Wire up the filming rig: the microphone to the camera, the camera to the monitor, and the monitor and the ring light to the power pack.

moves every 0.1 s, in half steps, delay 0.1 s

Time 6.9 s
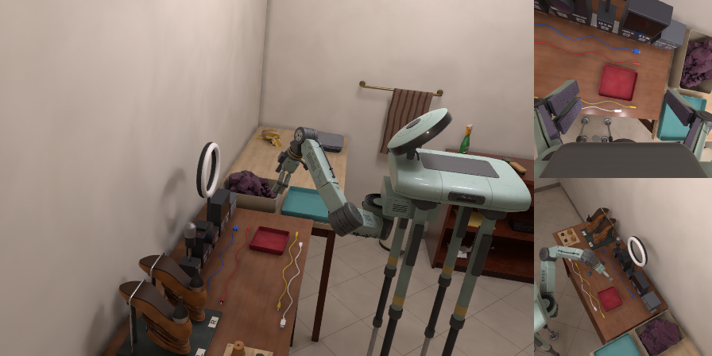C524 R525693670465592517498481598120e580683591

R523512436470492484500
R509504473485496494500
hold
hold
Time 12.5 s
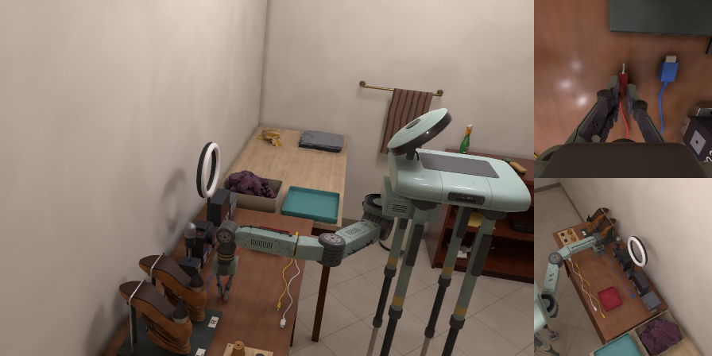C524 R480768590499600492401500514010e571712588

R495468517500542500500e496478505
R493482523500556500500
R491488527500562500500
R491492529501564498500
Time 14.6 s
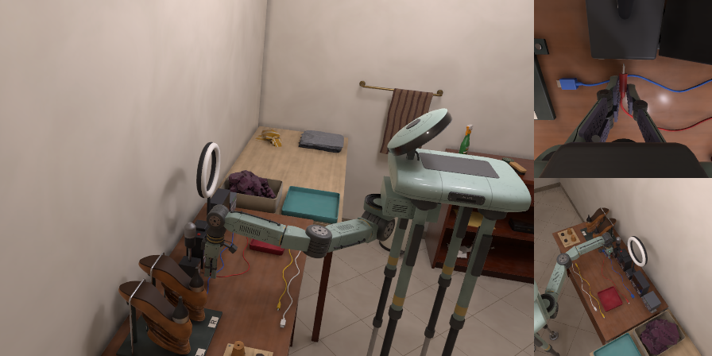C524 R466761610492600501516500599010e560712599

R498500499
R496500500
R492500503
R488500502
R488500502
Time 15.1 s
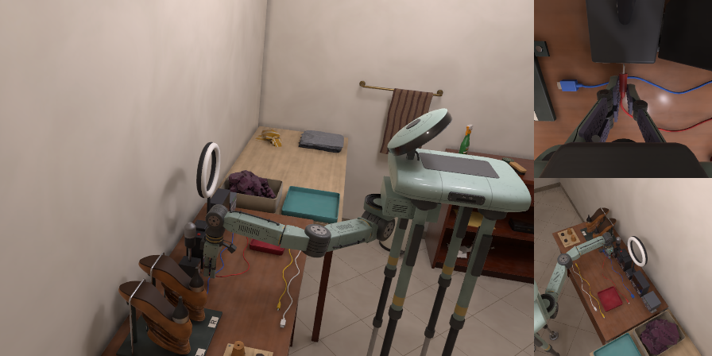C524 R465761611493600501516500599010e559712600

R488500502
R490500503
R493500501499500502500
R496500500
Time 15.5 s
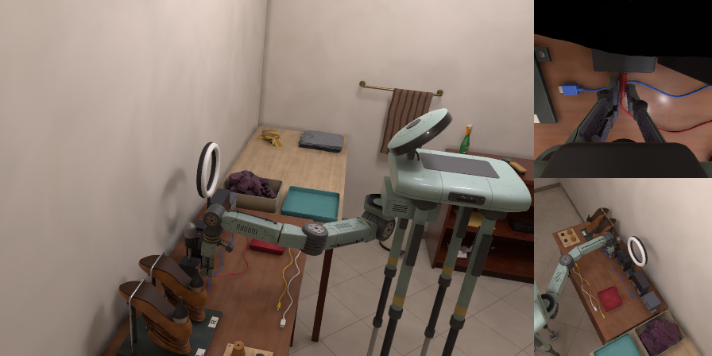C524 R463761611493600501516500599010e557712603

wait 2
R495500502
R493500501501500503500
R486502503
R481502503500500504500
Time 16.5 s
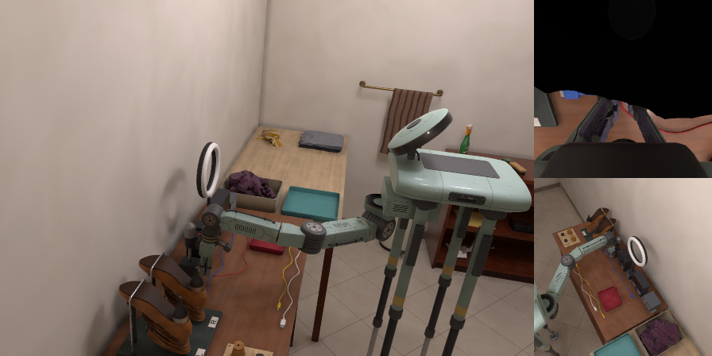C524 R461761611492600501517500599010e555712605

R481502503501500507500
hold
R486502503500500504500
R493502501
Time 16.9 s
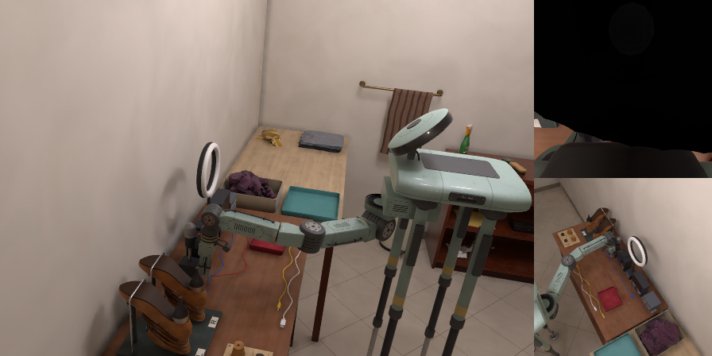C524 R460761611492600502516500599010e554712606

R497500501499500502500
R500500500500500500500
R502500501
R502500501500500500500
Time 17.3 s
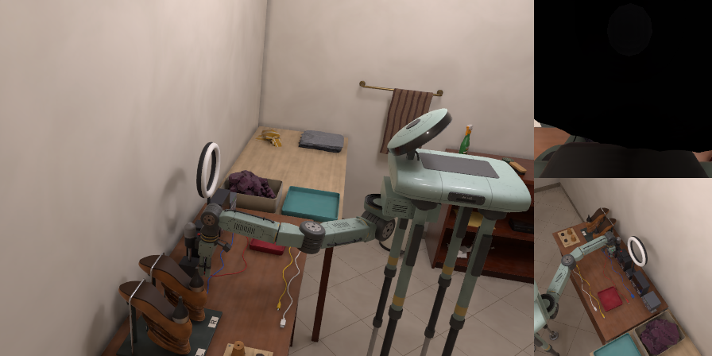C524 R460761611492600501516500599010e554712606

hold
hold
R502500501500500500511
hold
hold
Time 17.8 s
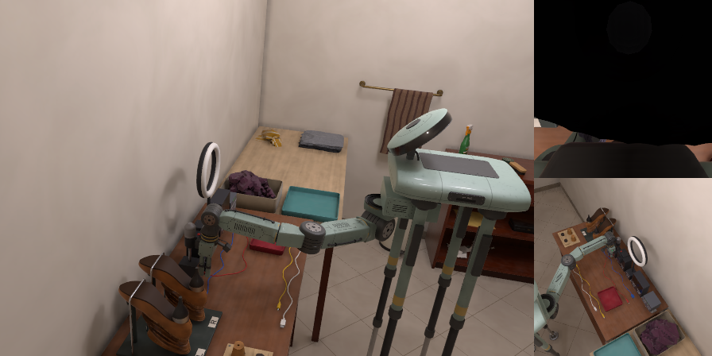C524 R460761611492600501516500599011e555712605

hold
hold
hold
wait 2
R505492498
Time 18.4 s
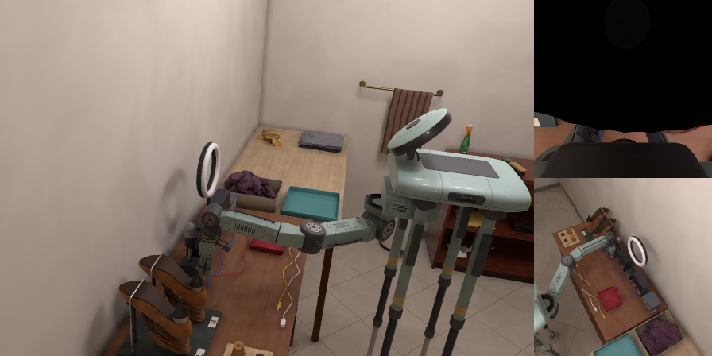C524 R461761611492600501516500599021e555712605

R514484497e510484487
R529470497
R545462501501504498503
R555460518500514500500
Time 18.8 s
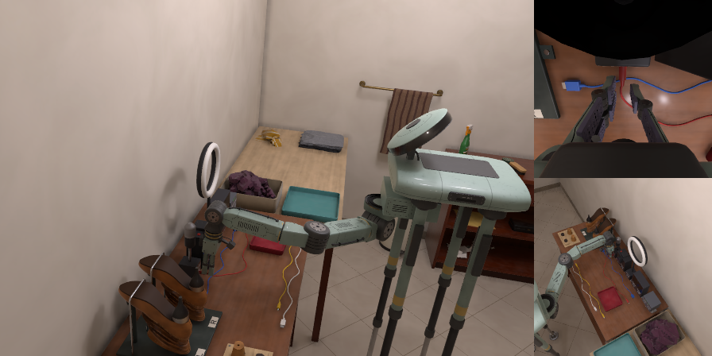C524 R465756611492600501516500599022e558710602

R558468545500524500500
R551478578502536501500e525490475
R540488604503548499500e506492496
R533494617501554498500e492500510
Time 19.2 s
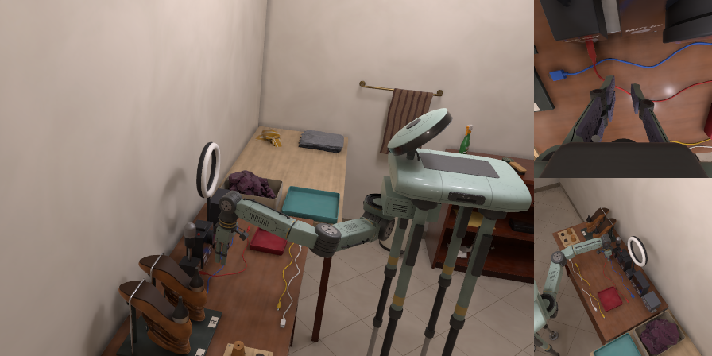C524 R477750623491600503537501593025e566707593

R533496623500556500500e482500519
R529498621502554501500e478502523
R525498620504554500500e470506531
R526500624503556499500e465504540
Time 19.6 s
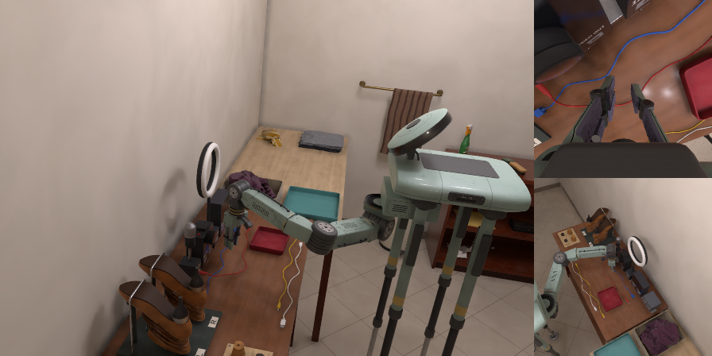C524 R483749649493600506571501570025e563706597

R527502621502554501500e463504543
R527502621502554501500e464504548
R527502621503554499500e461508555
R528506623503554499500e460508562
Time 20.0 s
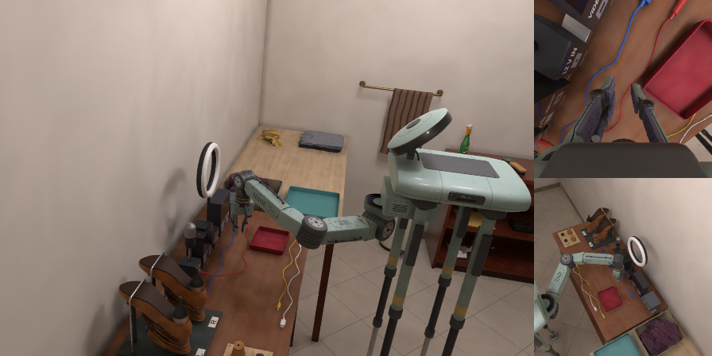C524 R489750676496600509594500535025e555707606

R528510619504552501500e461510564
R528514614504552501500e466512564
R526514603502546501500e470508564
R519512576503534499500
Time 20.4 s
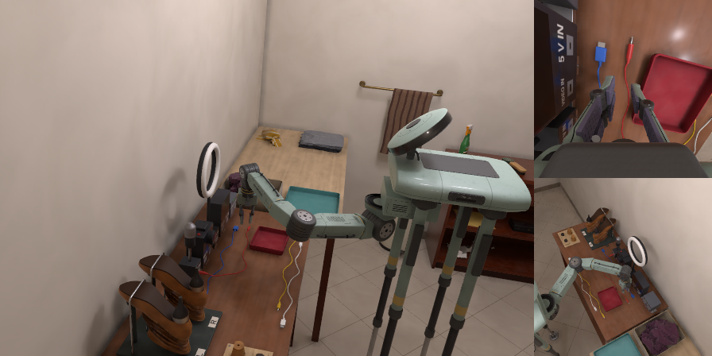C524 R495752701500599511600500496024e547709620

R511508548503522499500
R504504521500510500500
hold
hold
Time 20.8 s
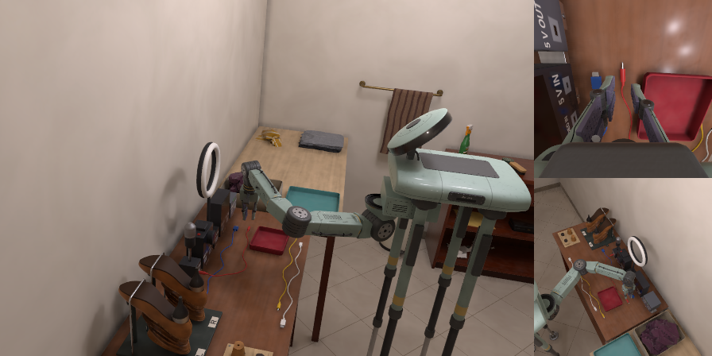C524 R497753711502599511598500482024e543710628

hold
R500514500
R501530498502498501500
R500550496500496500500
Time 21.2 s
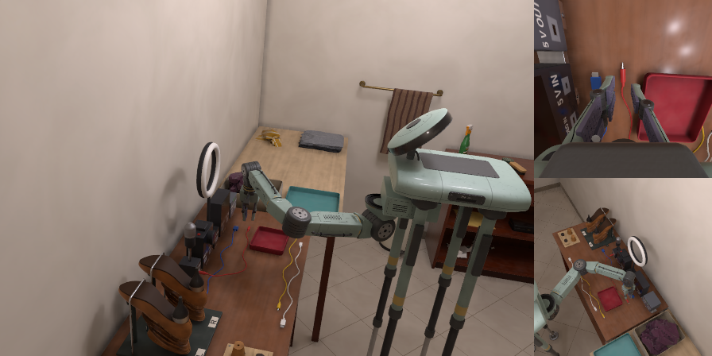C524 R497755711502599512598500483025e543711628

R500560496500496500500e499530491
R499556497e502522490
R501544498
R500526500
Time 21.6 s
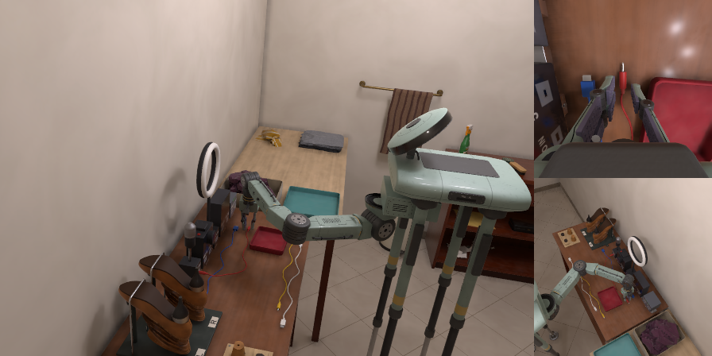C524 R497767710502599512599500485024e543717626

R499514502
hold
hold
R500504500501500498475
hold
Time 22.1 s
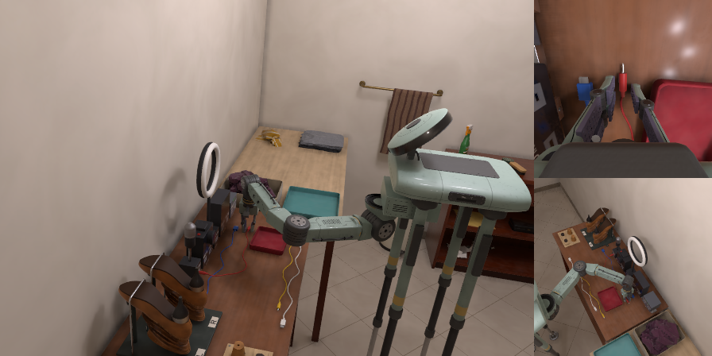C524 R497769710501599512599501485024e543718626

hold
hold
R502504501
hold
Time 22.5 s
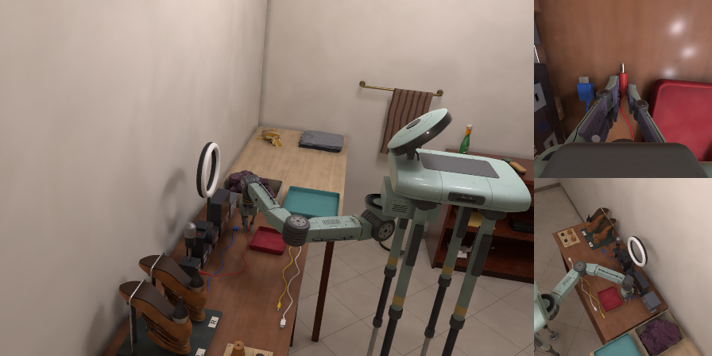C524 R497770710502599512599500485011e543719626

hold
hold
hold
hold
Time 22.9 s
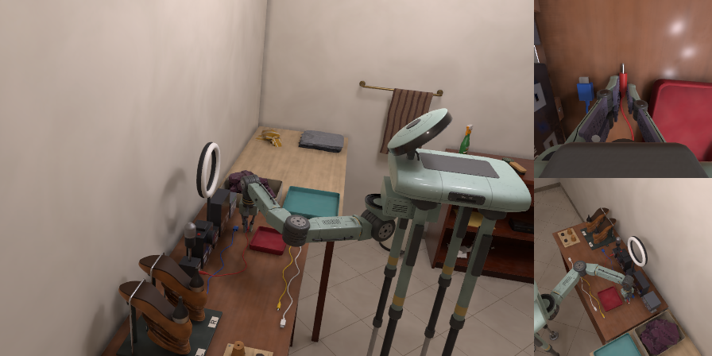C524 R497770710502599512599500485010e543719626

R502490501
R501474496501496498500
R497448481500486496500
R490430461499476493500e507464488
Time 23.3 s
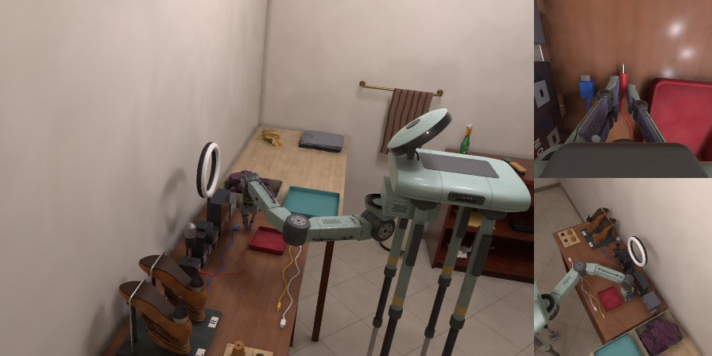C524 R497766709502599512599499487010e543718626

R483432435500460489500e516460470
R476444409500446483500e521472459
R473466390504438480500e525488448
R471484383506436481500e531500439
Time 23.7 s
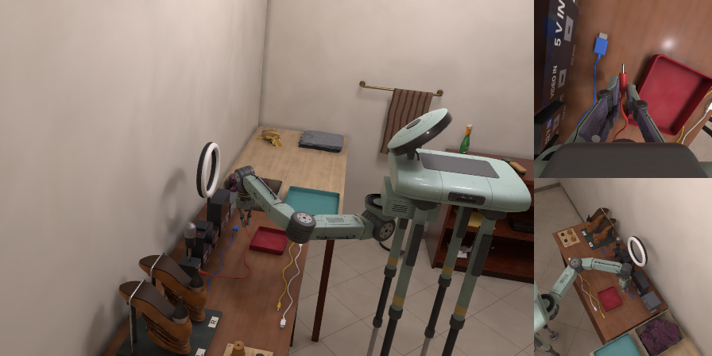C524 R493752693508599515597489520010e547711620

R469496378507436481500e533508438
R469498378509436482500e534512442
R470500380510438485500e537512444
R468502380512438486500e535514449
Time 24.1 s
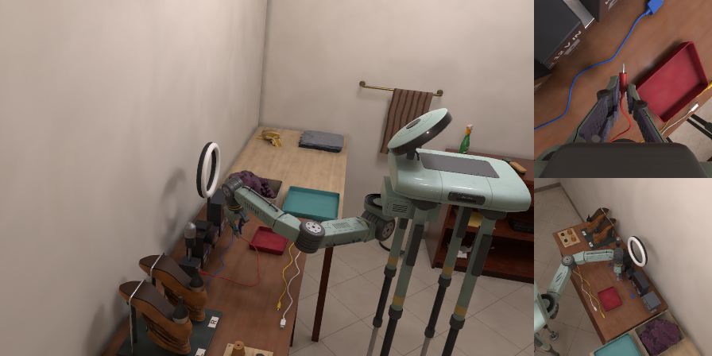C524 R487751667512596526574474562010e554712606

R466504379514436486500e539516451
R468510382515436489500e537518455
R466522396514444493500e534526464
R463534410513450494500e523528475
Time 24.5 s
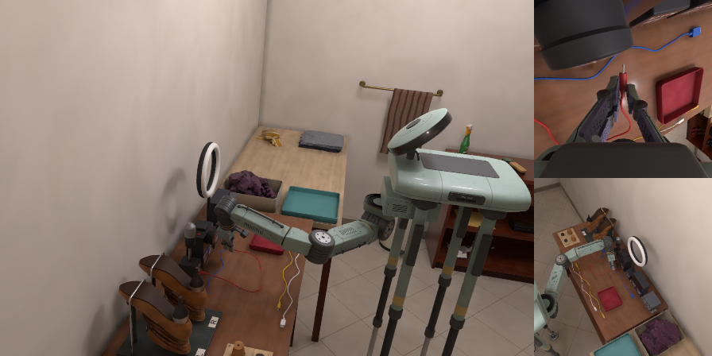C524 R480753641505591541536460584010e562715596

R456538442510464497500
R458534475504482500500
R467524497500492500500
R478512502
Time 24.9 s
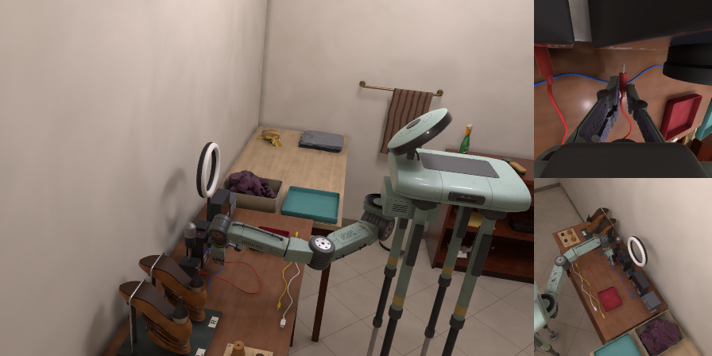C524 R471760630497588547515454587010e563721595

R490504503
hold
hold
hold
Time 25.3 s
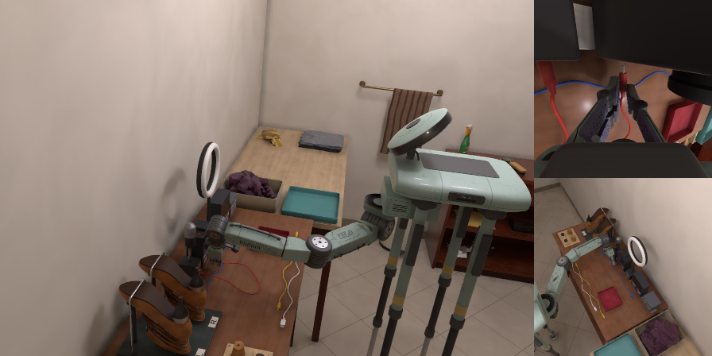C524 R469761630496588547515454588010e560721597

R497500501
R493500501
R488500502499500502500
R488500502
R488500502
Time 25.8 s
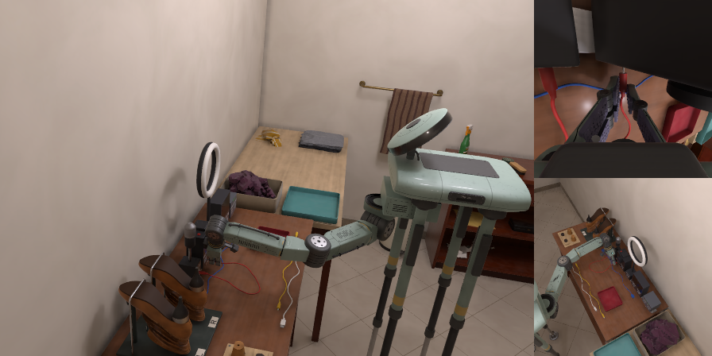C524 R468761631496588547515454588010e559721598

R491500501
R495500502
R497500501
hold
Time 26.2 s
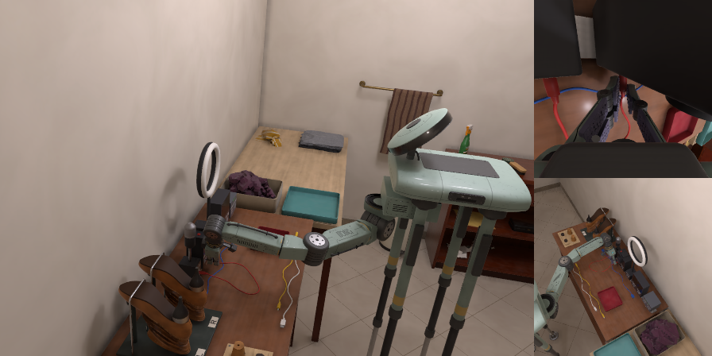C524 R466761631496589546515455588010e558721600

hold
R495500502
R493500501
R488502504501500503500
R485502505500498504500
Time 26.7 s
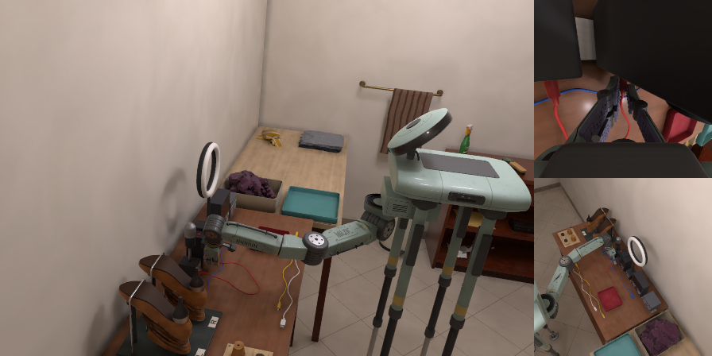C524 R466761631496589546515455588010e558721600

R481502505
R478502506500498504500
R479502504
R481502505
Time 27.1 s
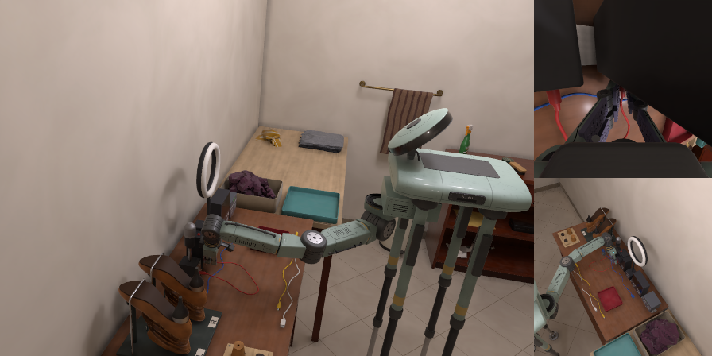C524 R464761631496588546515455588010e556721602

R481502505501496507500
R483502504501496507500
R486502503500498504500
R490502503
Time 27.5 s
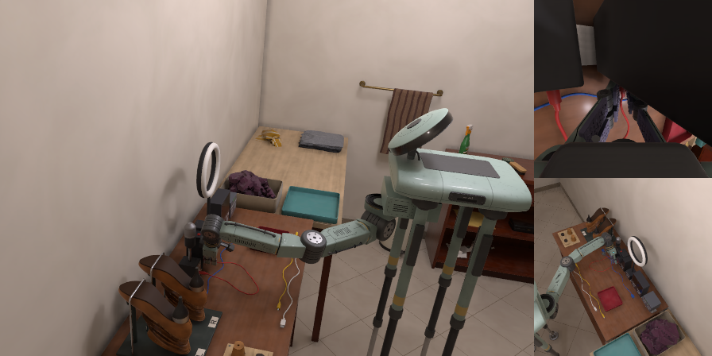C524 R464761631496588547515454588010e556721603

R497500503499500502500
R500500500500500500500
R502500501
hold
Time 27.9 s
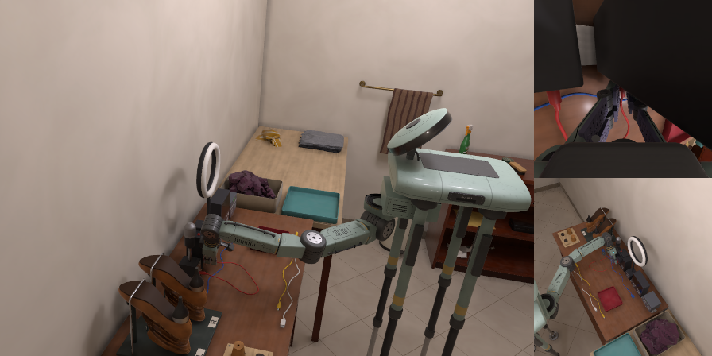C524 R464761631496589546515455588010e556720603

hold
R500500500501500498511
hold
hold
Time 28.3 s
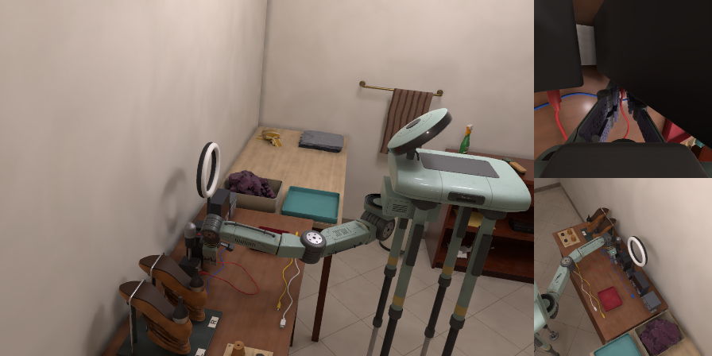C524 R464761631496589546515455588012e556721603

hold
hold
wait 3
R505494498
R514486493e513490484
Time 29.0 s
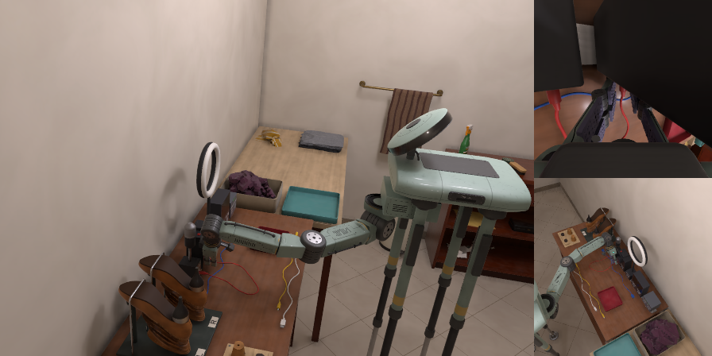C524 R464761631496588546515454588021e556720603

R529472486499502502500e531484465
R546462488499504502539
R555462509497514501500
R557466536493528501500
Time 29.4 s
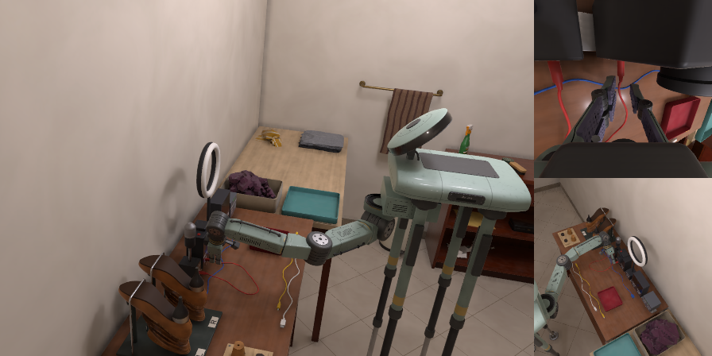C524 R470755629496589546516455588022e561718596

R550474569488544504500
R540484594486554507500e483478521
R531492607485560511500e471480534
R527496610487562512500e467488541
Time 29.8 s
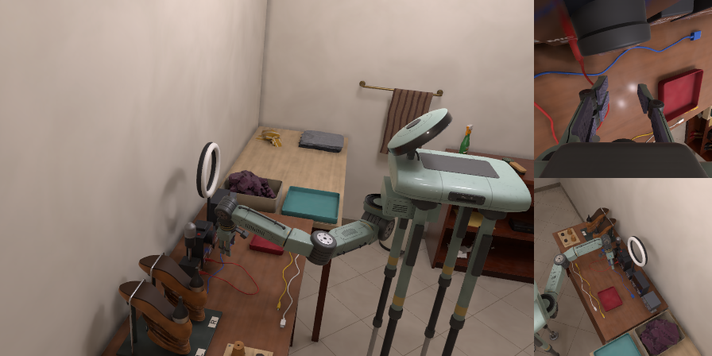C524 R481750642505592539543463583050e563715595

R523498610490562513500e462488547
R521500610491560516500e464492548
R520500611491560516500e467490551
R517500608493560517500e465494555
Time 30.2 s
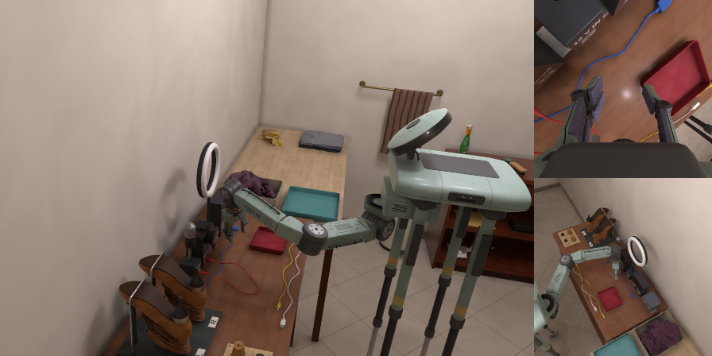C524 R486749667510596526579477556060e555712605

R511504608497560518500e466498558
R506508610499560519500e467500562
R497512604502558518500e467506567
R490514595504554517500e470508565
